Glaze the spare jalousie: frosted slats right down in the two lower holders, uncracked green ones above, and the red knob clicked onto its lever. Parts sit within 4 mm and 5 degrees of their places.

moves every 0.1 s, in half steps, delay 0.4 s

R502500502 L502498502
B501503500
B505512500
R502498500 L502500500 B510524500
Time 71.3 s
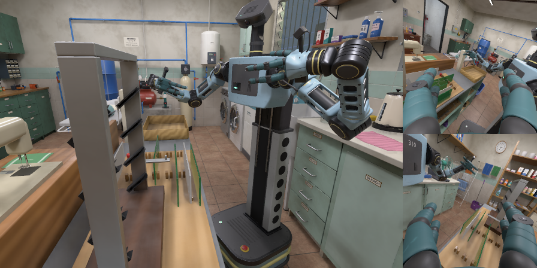C518 R464525513557507418424467444112t519434631i519566631m481566631r481434631e489551601 L547500416431507572567467567112t519566631i519434631m481434631r481566631e624545421

B514535500
B518544500
B521552500
B523557500
B523559500
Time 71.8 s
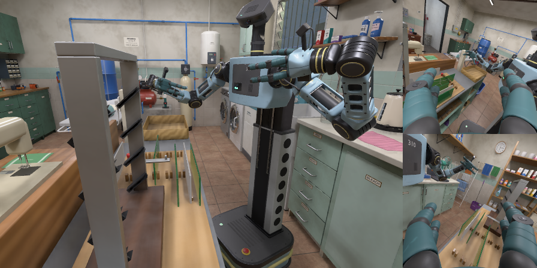C518 R465525505557507418424467444112t519434631i519566631m481566631r481434631e490551591 L548500407431507572567467567112t519566631i519434631m481434631r481566631e625544411

B524559500
B523556500
B521551500
B518545500
B514536500
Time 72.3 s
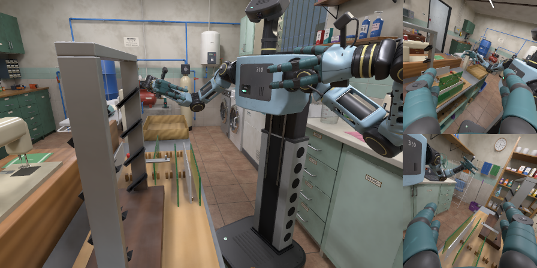C518 R470525471557507418424467444112t519434631i519566631m481566631r481434631e494551559 L553500374431507572567467567112t519566631i519434631m481434631r481566631e629545379

B510525500
B505513500
hold
hold
hold
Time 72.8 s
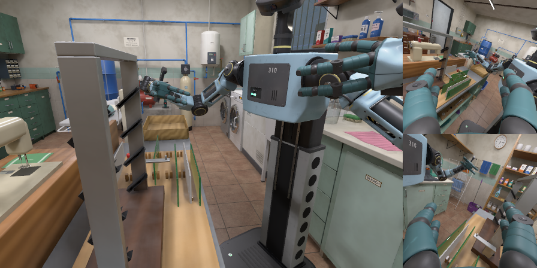C518 R473525447557507418424467444112t519434631i519566631m481566631r481434631e497551535 L556500349431507572567467567112t519566631i519434631m481434631r481566631e632545355

hold
hold
hold
hold
hold
